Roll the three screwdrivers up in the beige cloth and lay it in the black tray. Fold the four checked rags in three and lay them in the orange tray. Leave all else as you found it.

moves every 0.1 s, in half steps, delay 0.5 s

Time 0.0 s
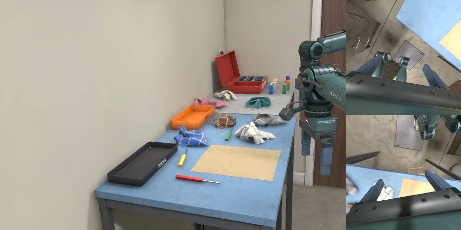C516 R613586532500600501498501400110e685525552 L584595444501600500500500600110e596550371

hold
R500496500 L500496500
R500484500e500484500 L500484500e500484500
R500466500e500466500 L500466500e500466500
R500454500e500456500 L500454500e500454500
R500446500e502454499 L500446500e501452502
R500450500e502456499 L500452500e501456502
R500458500e500458500 L500458500e500458500
R500462500e498460501 L500460500e500460500
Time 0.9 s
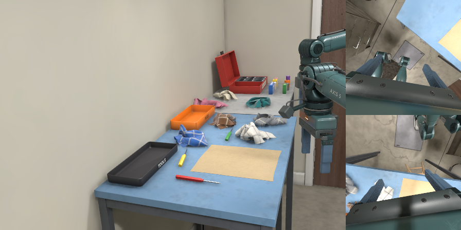C516 R613583532500600501498501400110e685524552 L584592445501600500500500600110e596549371

R500462500e500460500 L500460500e500460500
R500460500e500460500 L500462500e500460500
R500460500e500460500 L500462500e500460500
R500470500e498462501 L500470500e499464498
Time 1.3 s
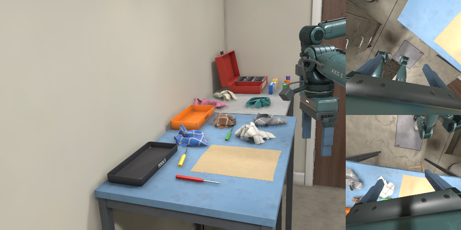C516 R613573532499600501498501400110e685515552 L584582444501600500501500600110e597539371

R500484500e498472501 L500482500e499476498
hold
hold
L500500500
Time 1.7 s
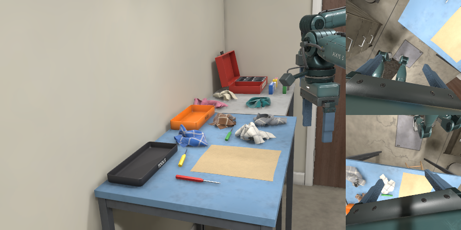C516 R613564532499600501498501400110e685506552 L584573445501600500501500600110e597530371

hold
hold
B502498498
B508494492
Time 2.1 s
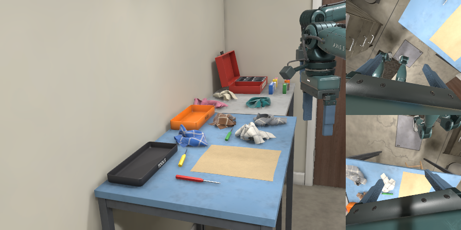C516 R613561532500600501498501400110e685500552 L584570444501600500501500600110e596525371

B516487485
B524481478
B531476472
B536472467
B540467463
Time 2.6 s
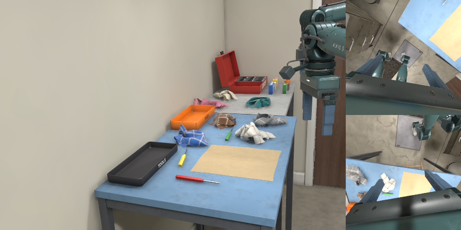C516 R613561533499600501498501400110e685500552 L584570445500600500501500600110e596525371

B543464460
B545462457
B546462456
B546463456
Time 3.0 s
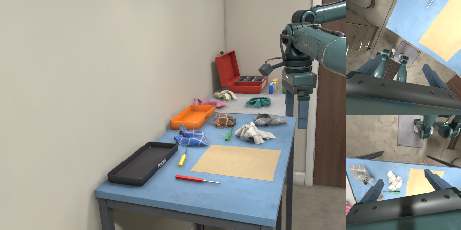C516 R610561544499600501492501400110e684500560 L576570459500600500507500600110e584525384

B544464458
B541466461
B537469465
B531475471
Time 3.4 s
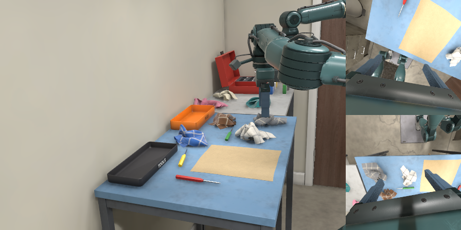C516 R607561571500600501479501402110e682500575 L561570491501600500520500598110e562525412

B525480476
B518486482
B511492490
hold
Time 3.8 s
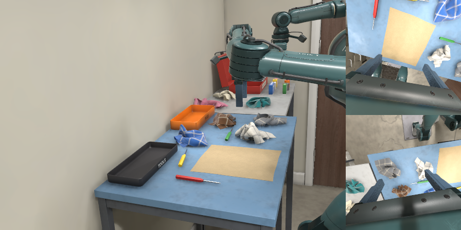C516 R607561596500600501467500406110e682500590 L552570522501600500532500595110e542525444

hold
hold
hold
hold
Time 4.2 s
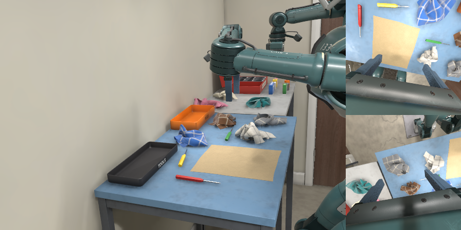C516 R608561609500600500461500408110e683500599 L549570539501600500538500592110e533525464

R488506494500486500495 L490506498500512500495
R476514486500474500489 L479510494500522500490
R465518482500468500500 L471512493500526500500
R464518481500468500495 L468512492500528500494
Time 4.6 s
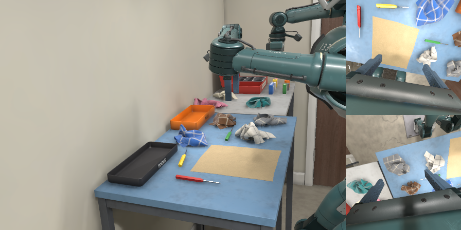C516 R608561609500600501461501408110e683500600 L549570538500600500538500592110e532525466

R460518479500468500500 L465514492500528500500
R455518477498468501494 L464514491500528500495
R451518475498468501500 L461514490500528500500
R451518475500468500495 L458514490500526500495
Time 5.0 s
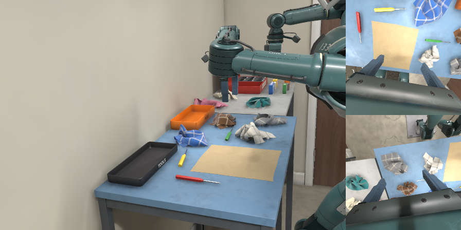C516 R605563607500600501472501404099e680502602 L546571538501600500548500588100e532526465

R449520475500468500500 L456514490500526500500
R447522473498468501494 L456514490500528500495
R446522472498468501500 L456516490500528500500
R445522473498468501495 L454516488501528502495
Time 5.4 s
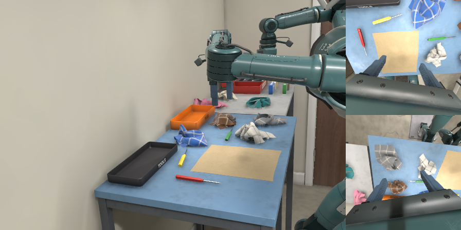C516 R596567602500600500496500400088e672503607 L538574536501600500565500576089e530528462

R443524471500468500500 L454516488501528502500
R446524472501468502494 L456518490498526501494
R447524473500468503500 L454520488498526501500
R449526475498468501495 L457520488500528500495
